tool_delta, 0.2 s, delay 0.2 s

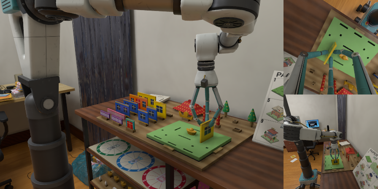R 234 337 804, 4 100 -4, -65 5 76, 20, tips 0 -17 199, 14 8 200, -14 8 200. Base. Camera 432, -1 26 97, 100 4 0

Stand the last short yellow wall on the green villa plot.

R493532430499499479503t500499500i502501500m498501500
